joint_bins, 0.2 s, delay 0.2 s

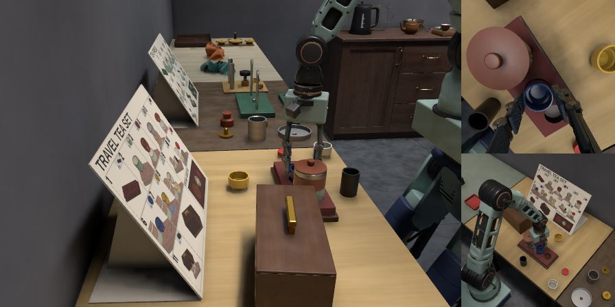R joints -11 28 -14 125 14 28 -84, 419 -7 73, 0 0 -100, 94 -35 0, 52. Torso joints 391. Base. Camera 659 846 518, -7 -90 -43, -100 8 0

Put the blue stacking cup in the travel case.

129 130 129 128 129 126 128 80 128 128 128 128
